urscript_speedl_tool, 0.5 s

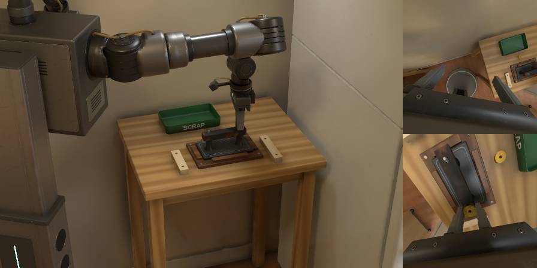R 113 1030 1821, 0 100 0, -11 -1 99, 26. L -412 759 1839, 8 94 33, 98 0 -22, 110. Base. Camera 1930, -1 51 86, 100 1 0

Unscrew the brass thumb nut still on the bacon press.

speedl(in_tool([0.000, 0.000, 0.000, 0.00, 0.00, 0.48]), a=5) # right
rq_move(159) # right
speedl(in_tool([0.000, 0.000, 0.000, 0.00, 0.00, 0.00]), a=5) # left
rq_move(0) # left
set_base([0.000, 0.000, 0.000])
